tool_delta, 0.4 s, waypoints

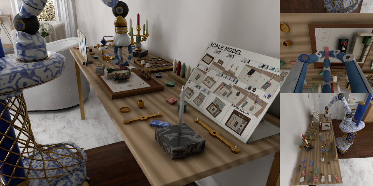R -87 320 1094, 1 100 0, 12 0 99, 13, tips 0 -13 147, 13 7 146, -12 8 146. Base. Camera 1231, 0 40 92, 100 0 0

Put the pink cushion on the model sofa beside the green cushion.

R548625517500500500487t500504498i496496498m502497499 B500500500
